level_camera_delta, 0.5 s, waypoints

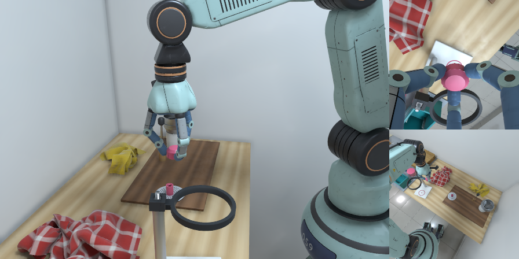R -43 274 552, 1 100 1, 100 -1 -8, 27, tips 0 -20 146, 18 12 146, -20 11 146. Base. Camera 535, 0 38 92, 100 0 0

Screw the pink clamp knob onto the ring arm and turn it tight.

R476482392499477501485t500524487i472481480m531484479 B500499500
